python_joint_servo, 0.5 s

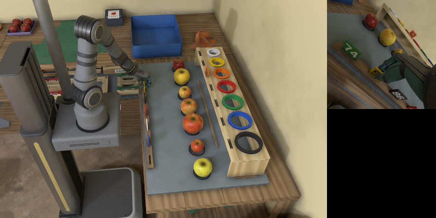R joints -43 11 17 139 -76 36 126, 300 248 49, 0 0 -100, 100 -1 0, 1, tips 13 33 104, 18 46 105, 4 47 105. Torso joints 512. Base. Camera 279 -925 1028, 7 71 -70, 99 -10 0
arm.servo_j([-0.756, 0.184, 0.301, 2.419, -1.320, 0.624, 2.202])
arm.gripper.move(0.001)
arm.move_thumb(0.013, 0.033, 0.104)
arm.move_index(0.018, 0.046, 0.105)
arm.move_middle(0.004, 0.047, 0.105)
torso.move(0.512)
base.move(0.000, 0.000, 0.000)

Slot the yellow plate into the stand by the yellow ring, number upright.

arm.servo_j([-0.729, 0.140, 0.302, 2.389, -1.226, 0.623, 2.070])
arm.gripper.move(0.000)
arm.move_thumb(0.014, 0.044, 0.101)
arm.move_index(0.017, 0.040, 0.103)
arm.move_middle(0.004, 0.044, 0.104)
